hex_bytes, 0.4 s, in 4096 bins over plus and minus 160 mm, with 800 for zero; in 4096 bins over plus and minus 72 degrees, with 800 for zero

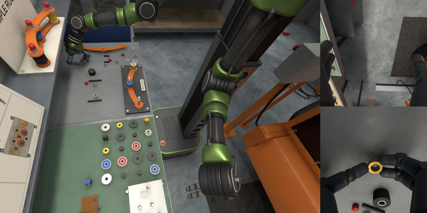R -395 686 693, -1 100 -1, 66 2 75, 14, tips 0 -15 129, 12 16 131, -12 16 131. L 254 606 30, -1 100 -9, 99 2 13, 126, tips 0 75 145, 12 -74 147, -12 -74 147. Base. Camera 702, 10 84 53, 99 -12 0

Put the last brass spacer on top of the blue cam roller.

58A8BB66C85A8467F2FFF800800800800800800800800800800800800800800800000800800800800800800800800800800800800
